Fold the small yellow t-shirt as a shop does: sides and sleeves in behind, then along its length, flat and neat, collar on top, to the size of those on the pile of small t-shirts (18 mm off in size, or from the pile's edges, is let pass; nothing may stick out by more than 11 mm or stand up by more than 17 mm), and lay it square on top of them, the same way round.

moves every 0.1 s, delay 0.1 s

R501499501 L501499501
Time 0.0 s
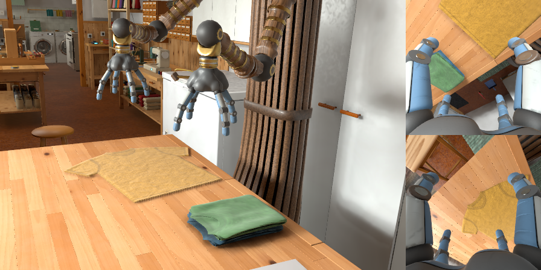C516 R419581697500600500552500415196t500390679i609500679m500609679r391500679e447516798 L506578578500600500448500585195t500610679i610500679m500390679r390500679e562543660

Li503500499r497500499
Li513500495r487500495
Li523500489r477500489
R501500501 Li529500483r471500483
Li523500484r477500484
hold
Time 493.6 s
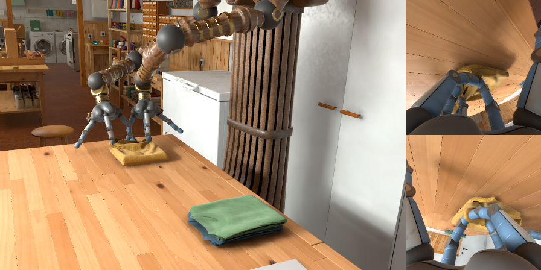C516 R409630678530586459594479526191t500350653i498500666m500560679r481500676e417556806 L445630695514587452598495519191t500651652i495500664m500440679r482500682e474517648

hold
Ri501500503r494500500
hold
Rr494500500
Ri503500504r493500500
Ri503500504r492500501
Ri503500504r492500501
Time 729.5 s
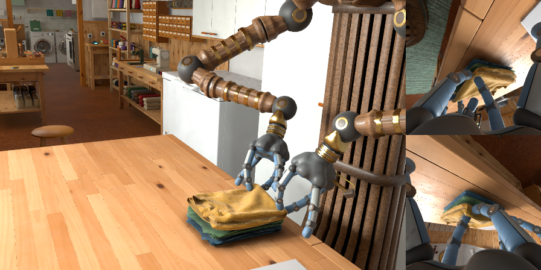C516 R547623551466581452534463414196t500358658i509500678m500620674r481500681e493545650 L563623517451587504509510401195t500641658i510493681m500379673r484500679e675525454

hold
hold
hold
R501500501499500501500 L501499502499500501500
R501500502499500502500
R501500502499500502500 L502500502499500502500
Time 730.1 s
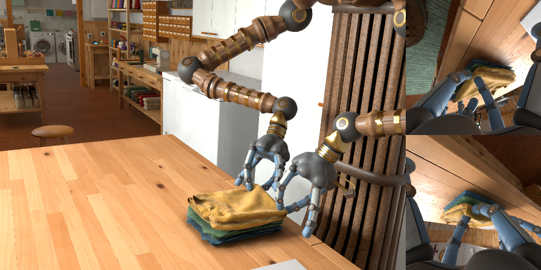C516 R547624551465580451535463414196t500358658i509500677m500620674r481500681e493546650 L563623517450586504509510401195t500641658i510493681m500379673r484500679e675526454

R501500502499500502500 L503501503499500503500
R501501502499500503500 L503501503499500503500
R501500501498500503500 L503500502498500503500
R500500501 L502500502
R500500502499500502500 L502500502499500501500
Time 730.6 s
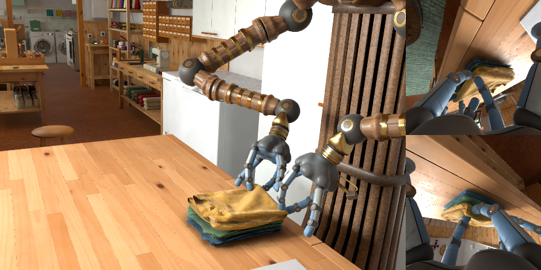C516 R547624551462577449537462415196t500358658i509500677m500620674r481500681e494547649 L565623518446584502508508401195t500641658i510493681m500379673r484500679e680529457

R500500502
hold
hold
Li506506501r498500500
hold
Li506505501
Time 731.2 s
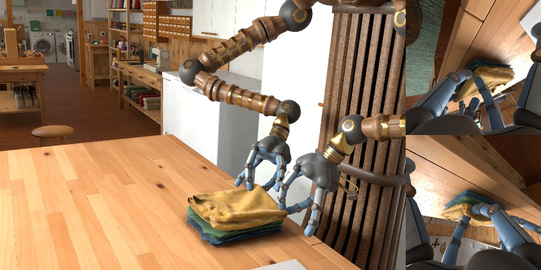C516 R547624551460576449537463415196t500358658i508500677m500620674r481500681e494547649 L565623518445584502508508401195t500641658i514499682m500379673r483500679e681530457

Li506502501
Li506501501
Li506501501
Li506500500
Li506500500
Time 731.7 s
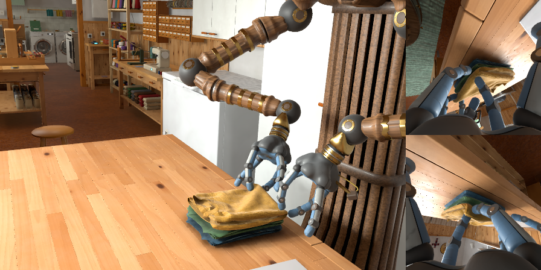C516 R547624551461576449537463415196t500358658i508500677m500620674r481500681e494547649 L565623518445584502508508401195t500641658i521500683m500379673r483500679e681530457

Li506500500
Li506500500
Li506500500
Li506500500
Li506500500
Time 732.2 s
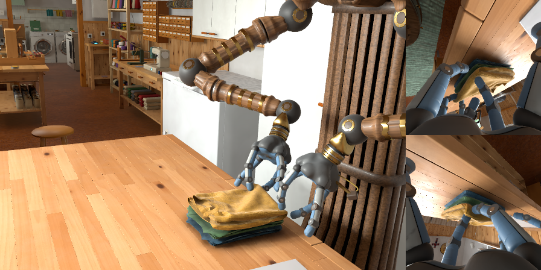C516 R547624551461576449537463415196t500358658i508500677m500620674r481500681e494547649 L565623518445584502508508401195t500641658i531500682m500379673r483500679e681530457

Ri502500501r501500499 Li506500500
Ri506500501r502500498 Li506500499
Ri506500501 Li506500499
Ri506500501 Li506500499
Ri506500501 Li506500499
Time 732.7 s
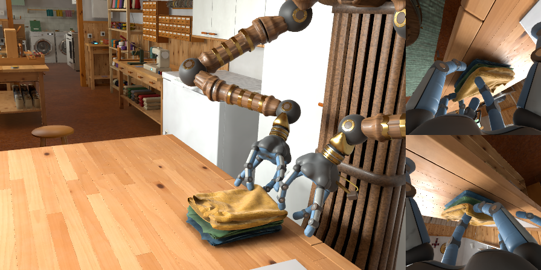C516 R547624551461576449537463415196t500358658i515500679m500620674r482500679e494547649 L565623518445584502508508401195t500641658i538500681m500379673r483500679e681530457

Ri506500500 Li506500499
Ri506500500 Li506500499
Ri506500500 Li506500499
Ri506500500 Li504500499
Ri506500500
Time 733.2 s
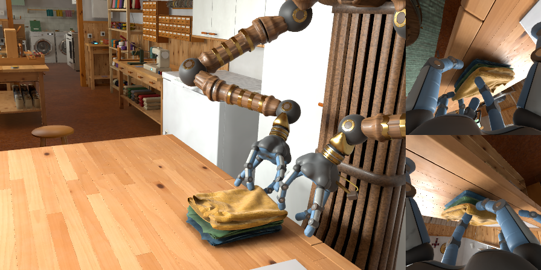C516 R547624551461576449537463415196t500358658i523500679m500620674r483500679e494547649 L565623518445584502508508401195t500641658i546500679m500379673r483500679e681530457

Ri506500500
Ri506500500
Ri506500499
Ri506500499
Ri506500499
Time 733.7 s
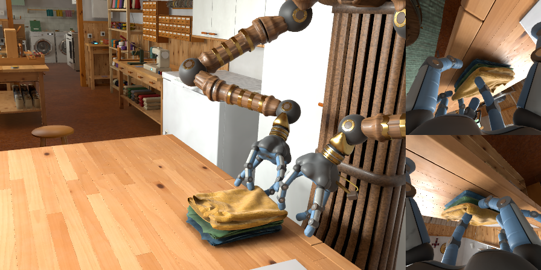C516 R547624551461576449537463415196t500358658i532500678m500620674r483500679e494547649 L565623518445584502508508401195t500641658i547500679m500379673r483500679e681530457

Ri507500500
Ri508500501
Ri509500501
Ri509500501
hold
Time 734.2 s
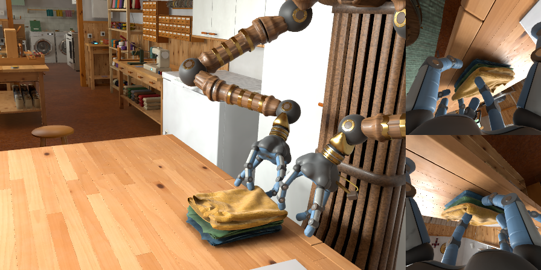C516 R547624551461576449537463415196t500358658i544500679m500620674r483500679e494547649 L565623518445584502508508401195t500641658i547500679m500379673r483500679e681530457

Ri504500500
hold
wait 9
R501499501500500499500
R500498501 L500498501
R500496501501500498500 L500496501501500499500
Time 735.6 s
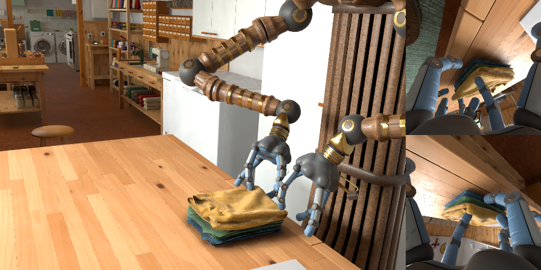C516 R547624551461577449537462415196t500358658i547500679m500620674r483500679e494547649 L565623518445584502508508401195t500641658i547500679m500379673r483500679e681529457

R500494501501500497500 L500494501501500497500
R499493501502501496500 L500493501501500496500
R498491501502501496500 L499491501502500496500
R498489501502500495500e493488504 L498490501502501495500
R498488501503500493500 L498488500502501494500
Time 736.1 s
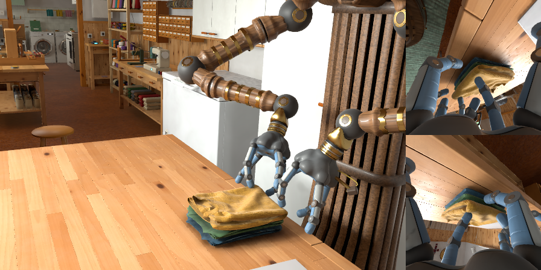C516 R547620551466581452534463413196t500358658i547500679m500620674r483500679e492544651 L565620518450587504509510401195t500641658i547500679m500379673r483500679e674522453

R497488501503500493500 L498487499503500493500
R496487501503500493500 L497488499503500493500
R496487500503500493500 L497488499503501493500
R496488500503501493500 L497488499503501493500
R496488500503501493500 L497489499502501493500
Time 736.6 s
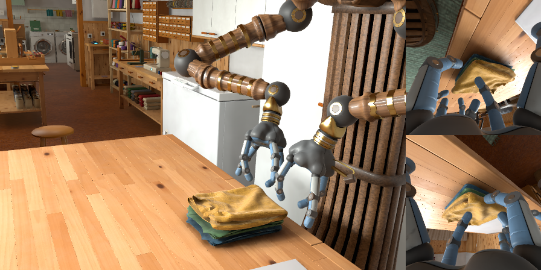C516 R545613551478588458528464411196t500358658i547500679m500620674r483500679e489538654 L563613516463592510510515402195t500641658i547500679m500379673r483500679e663507448

R495489500503500493500 L496489499502501494500
R494489500503501493500e494486506 L495489498503501494500e478472497
R493489499503501493500e494486505 L494489497503501495500e478471498
R491489498503501493500e495487504 L492489495503502495500e480474500
R488489497503501494500e498493503 L490489495503502495500e481478500
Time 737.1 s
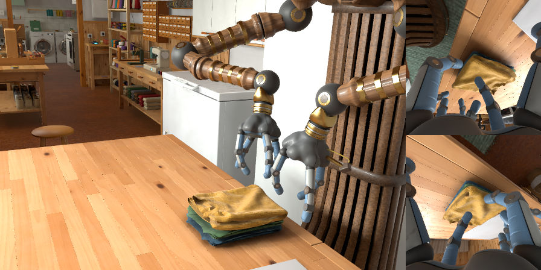C516 R542608550488592463522466408196t500358658i547500679m500620674r483500679e486531657 L561608515472595515510518402195t500641658i547500679m500379673r483500679e652493447

R486489497504502494500e495487503 L488489494503501495500e481480501
R486490496504502493500 L487490493503501495500
R484489495503501494500 L485490491503502495500
R482490495503501494500 L484491491503502495500
R480490494504501493500 L483491490503501495500
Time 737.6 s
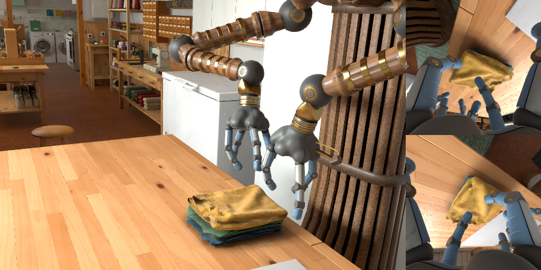C516 R534602547498595470516471406196t500358658i547500679m500620674r483500679e484525658 L554603510482596521509523403195t500641658i547500679m500379673r483500679e643484448

R479490493504501494500 L481490489503501495500
R478490492503501494500 L480490488502502495500e480499503
R477491492503502494500 L479491488503502495500e480501503
R475491492503502494500 L478491487503501495500
R474491491504501494500e498492492 L477491486503501495500
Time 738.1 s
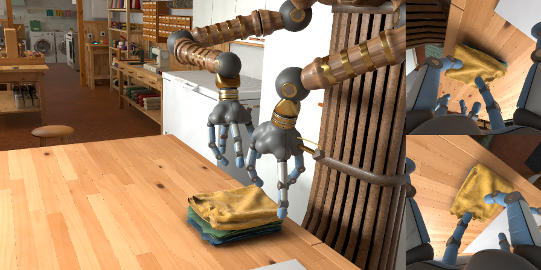C516 R522597543509597477510476403196t500358658i547500679m500620674r483500679e482521657 L543598504492596527509528404195t500641658i547500679m500379673r483500679e634484449

R473491491504501494500e498490491 L476491486502501495500
R473491491503502494500 L475492486502502496500
R476492492503502495500 L478493487502501496500
R480494493502501496500 L481494489502501497500
R483495494502500497500 L485495491501501498500e479506506
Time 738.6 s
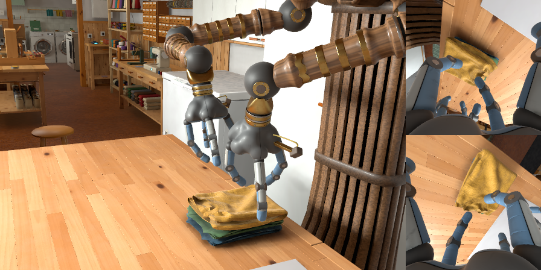C516 R507593537520597484505482402196t500358658i547500679m500620674r483500679e482517653 L529593495502594533509533406195t500641658i547500679m500379673r483500679e624488452

R487496496501501497500 L489497493501500498500e484504505
R492497498 L492497496e487504504
R495499499501500500500 L496498498500500499500
R498499500501500500500
L500499501
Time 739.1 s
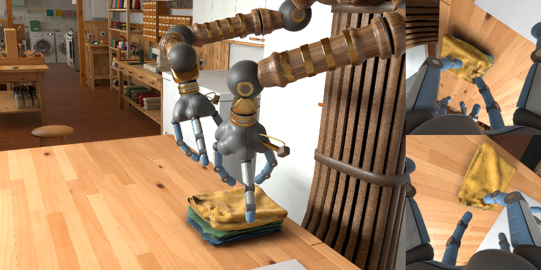C516 R502592535523596486504484401196t500358658i547500679m500620674r483500679e482517650 L526592492505594534509534406195t500641658i547500679m500379673r483500679e619489453

hold
hold
Li509500500
Li514500502
L501500501i514500502
Li514500502
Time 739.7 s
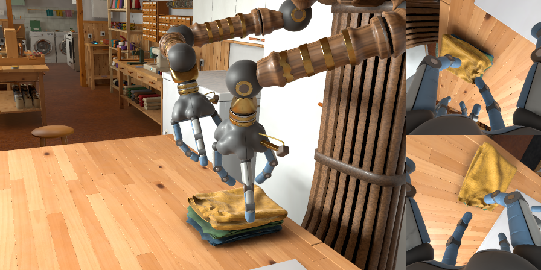C516 R502592535523596485503484401196t500358658i547500679m500620674r483500679e482517650 L525592492505594534509534406195t500641658i559500681m500379673r483500679e619489453

Li514500501
Li515500500
Li515500500
Li515500499
Li515500499
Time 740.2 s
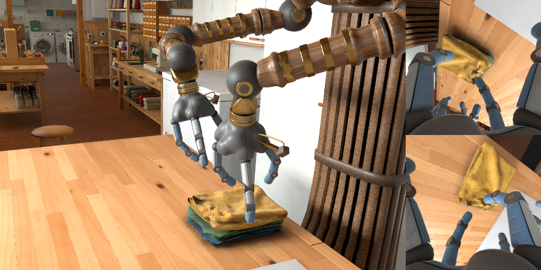C516 R502592535523596485503484401196t500358658i547500679m500620674r483500679e482517650 L525592492505594534509534406195t500641658i578500682m500379673r483500679e619489453

Li515500498
Li514500498
Li511500498
Ri510500500 Li508500499
Ri514500502 Li507500499
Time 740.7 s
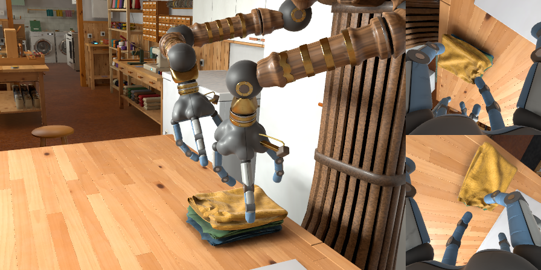C516 R502592535523596485503484401196t500358658i549500679m500620674r483500679e482517650 L525592492505594534509534406195t500641658i599500679m500379673r483500679e619489453

Ri514500502 Li506500499
Ri514500502 Li506500499
Ri514500501 Li505500499
Ri514500500 Li504500499
Ri515500500 Li504500499
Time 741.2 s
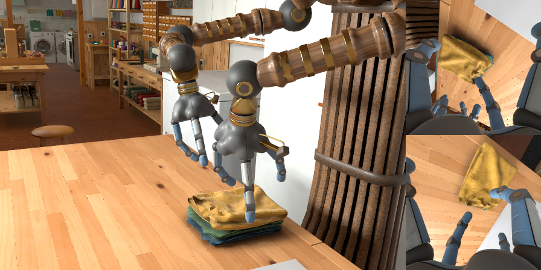C516 R502592535523596485503484401196t500358658i571500681m500620674r483500679e482517650 L525592492505594534509534406195t500641658i608500678m500379673r483500679e619489453

Ri515500499 Li504500499
Ri515500499
Ri515500498 Li503500500
Ri512500498 Li503500500
Ri510500499 Li503500500
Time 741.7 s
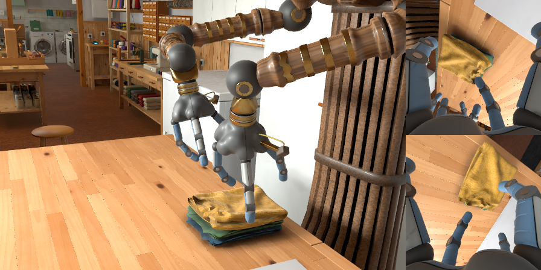C516 R502592535523596485503484401196t500358658i591500680m500620674r483500679e482517650 L525592492505594534509534406195t500641658i613500677m500379673r483500679e619489453

Ri507500499
Ri506500500
Ri505500500
Ri505500500
Ri505500499
Ri506500499
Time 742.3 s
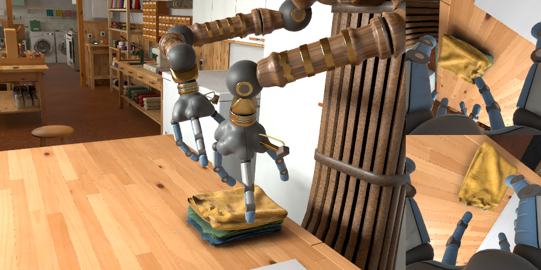C516 R502592535523596485503484401196t500358658i605500679m500620674r483500679e482517650 L525592492505594534509534406195t500641658i615500677m500379673r483500679e619489453

Ri506500499
Ri505500499
Ri505500499
R501500501i504500499
R501501501 L500500502
R501502501500501500500 L499501502
R501503501500502500500 L499503503500499500500
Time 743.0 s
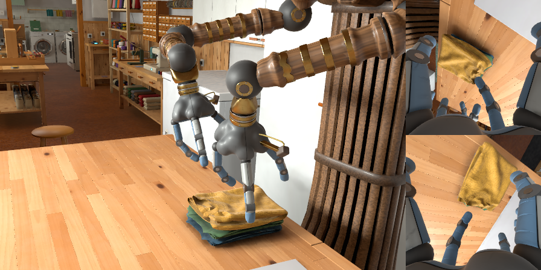C516 R503592535523596485503484401196t500358658i614500677m500620674r483500679e482517650 L525593493505594534509534406195t500641658i615500677m500379673r483500679e619489453

R502505501500502500500 L498505504501498499500
R502507500500503500500 L497507506501498499500
R502509499499505500500 L496509507501498499500
R502511499499506500500 L496511507501497498500
R502513499500506500500e502507498 L495512508501496498500e486510505
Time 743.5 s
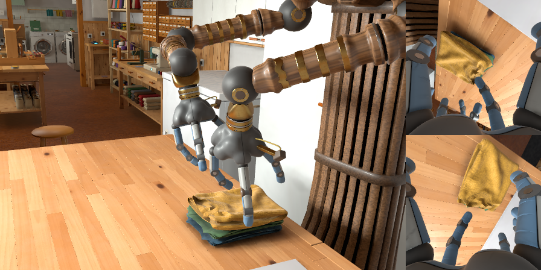C516 R503596535522596484497484401196t500358658i614500677m500620674r483500679e483520651 L523597495505593536513535407195t500641658i615500677m500379673r483500679e616493454

R503514499500506499500e502506497 L494513509501496498500e485510505
R503514499500507499500 L494514508501496498500e487512506
R502514499500507500500 L495514507502496498500
R502513499500507500500 L495513507502496498500
R503513500500507500500 L496512507501496498500
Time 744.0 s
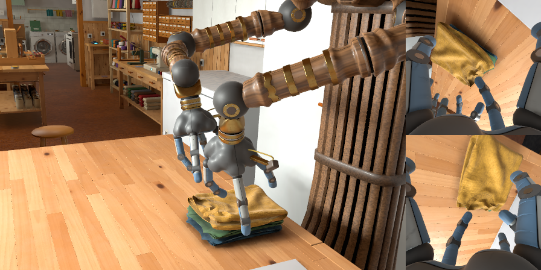C516 R504604533521596481484485402196t500358658i614500677m500620674r483500679e484524650 L520604499507592539522537410195t500641658i615500677m500379673r483500679e611499457

R503512500500508500500 L496512507501496497500
R502512500500508500500 L496512506502496497500
R501511500500507499500 L497511505502496498500
R501511500499507499500 L498511503501496498500e493509505
R502511500499507500500 L498510502501496498500e490508506
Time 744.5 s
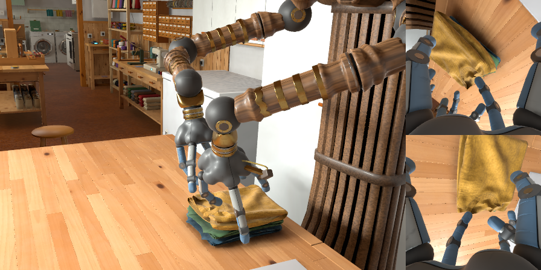C516 R505611533519596479470485406196t500358658i614500677m500620674r483500679e486529651 L518611501508590543531539413195t500641658i615500677m500379673r483500679e607505459

R502510501500505500500 L499510503501496498500
R501509501500503500500 L499509503
R501510501500502500500 L500509502500499500500
R500509501 L500508501
R500508501e501503496 L500508501
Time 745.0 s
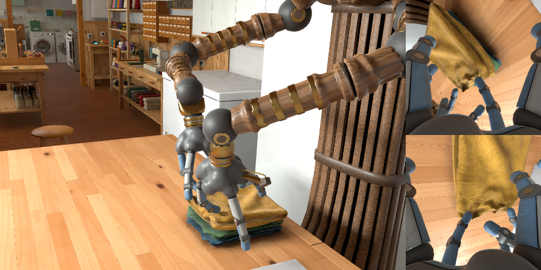C516 R505617532518596477463485408196t500358658i614500677m500620674r483500679e487533652 L517617502508589545536539415195t500641658i615500677m500379673r483500679e605509461

R501508501e500501496 L499508502
R501507501e501503496 L500508502
R500506501 L500506501
R500505501 L500505501
R501504501 L501504501
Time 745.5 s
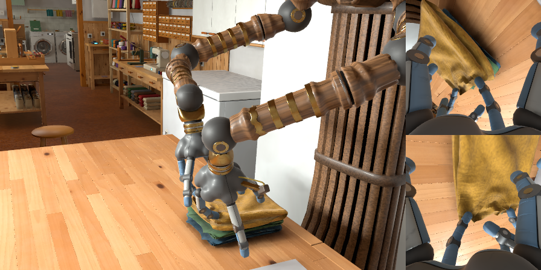C516 R505621532518596477463485408196t500358658i614500677m500620674r483500679e487534651 L516621502508589545536539415195t500641658i615500677m500379673r483500679e604512462

R501503501 L501503501
R501502500 L501502501
R501502500
R501501501 L501501501
hold
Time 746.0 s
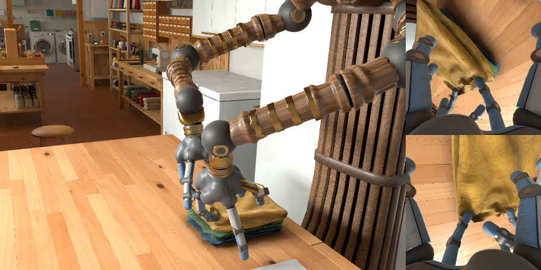C516 R505623532518596477463485408196t500358658i614500677m500620674r483500679e488535651 L516622502508589545536539415195t500641658i615500677m500379673r483500679e604513462

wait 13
R500500501
L500499500
R500499500
R499499499r499500500 L500499499
R499500499 L500500499
